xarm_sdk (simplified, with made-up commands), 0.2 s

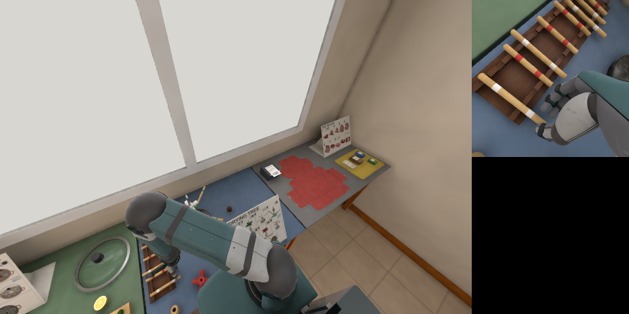R 319 306 57, -52 7 -85, 85 6 -52, 18, tips 15 30 124, 24 64 125, 6 63 125. Base. Camera 14 134 1001, 65 -35 -67, -48 -88 0
arm.set_servo_cartesian([318.7, 305.6, 56.9, -148.5, -5.3, 90.8])
arm.set_gripper_position(162)
arm.move_thumb(15.1, 30.2, 124.0)
arm.move_index(23.9, 63.9, 125.2)
arm.move_middle(6.0, 63.2, 125.1)
base.move(0.0, 0.0, 0.0)

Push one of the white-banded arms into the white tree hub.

arm.set_servo_cartesian([316.7, 305.1, 42.3, -148.5, -5.3, 91.3])
arm.set_gripper_position(163)
arm.move_thumb(15.2, 30.0, 124.1)
arm.move_index(23.9, 63.8, 125.2)
arm.move_middle(5.9, 63.2, 125.2)
